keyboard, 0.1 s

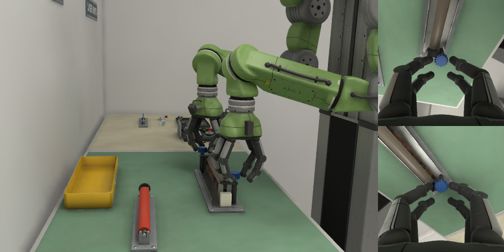R 57 292 1179, 0 100 0, -85 0 52, 30, tips 19 -23 147, 18 23 147, -18 22 146, -18 -22 146. L 121 292 910, 0 100 0, 94 0 33, 31, tips 19 24 146, 18 -24 147, -18 -22 146, -18 22 146. Base. Camera 377, 0 19 98, 100 -2 0

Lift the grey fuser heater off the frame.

R> r9 L> r8
